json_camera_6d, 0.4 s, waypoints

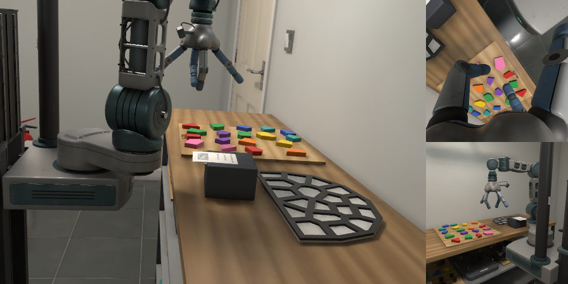R -45 -166 1187, -9 96 26, -25 -27 93, 44, tips 0 -32 158, 125 0 137, 0 31 157, -125 0 137. Base. Camera 359, 9 -96 -26
{"arm": {"position": [-0.045, -0.166, 1.187], "rotation": [-0.964, -0.018, -0.266, -0.251, -0.270, 0.929], "gripper": 0.044, "thumb": [0.000, -0.032, 0.158], "index": [0.125, 0.000, 0.137], "middle": [0.000, 0.031, 0.157], "ring": [-0.125, 0.000, 0.137]}, "base": [0.000, 0.000, 0.000]}

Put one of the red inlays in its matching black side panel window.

{"arm": {"position": [-0.050, -0.176, 1.353], "rotation": [-0.954, -0.008, -0.299, -0.285, -0.278, 0.917], "gripper": 0.044, "thumb": [0.000, -0.032, 0.158], "index": [0.124, 0.000, 0.137], "middle": [0.000, 0.031, 0.158], "ring": [-0.124, 0.000, 0.137]}, "base": [0.000, 0.000, 0.000]}
